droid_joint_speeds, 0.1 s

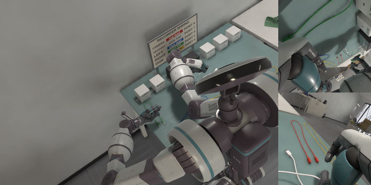R joints 46 -16 28 70 -83 -115 106, 628 -376 110, -18 -26 -95, -74 -60 30, 12, tips 24 36 133, 26 81 135, 9 54 93. L joints 41 46 -62 87 141 -55 73, 560 57 145, -9 -90 42, 0 42 91, 11, tips 21 -36 153, 23 -80 155, 9 -54 93. Torso joints 553. Base. Camera -305 439 1560, 59 -20 -79, -53 -82 -19

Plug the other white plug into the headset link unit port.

[0.23, 0.07, 0.41, -0.25, -0.03, 0.02, 0.69, 0.90, 0.000, 0.000, 0.000, 0.000, 0.000, 0.000, 0.000, 0.000, 0.000, -0.01, -0.01, 0.00, -0.01, 0.00, 0.00, -0.01, 0.91, 0.000, 0.000, 0.000, 0.000, 0.000, 0.000, 0.000, 0.000, 0.000, 0.003, 0.000, 0.000, 0.00]
